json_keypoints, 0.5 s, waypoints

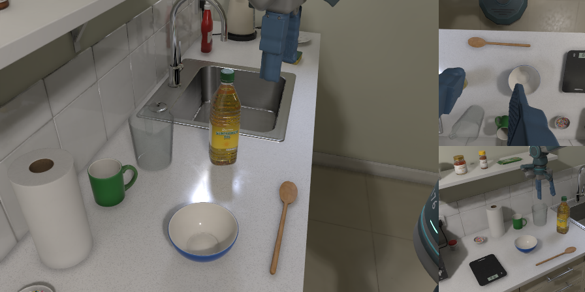R 558 109 1321, -1 0 -100, 26 96 0, 60. Camera 517 678 1573, 17 -79 -59, -97 -24 4
{"arm": {"points": [559.0, 109.1, 1441.0, 547.8, 70.3, 1321.2, 568.9, 147.5, 1320.9]}}

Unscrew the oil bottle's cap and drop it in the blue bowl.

{"arm": {"points": [607.0, 9.0, 1418.0, 568.8, -5.0, 1298.3, 644.3, 21.4, 1297.8]}}
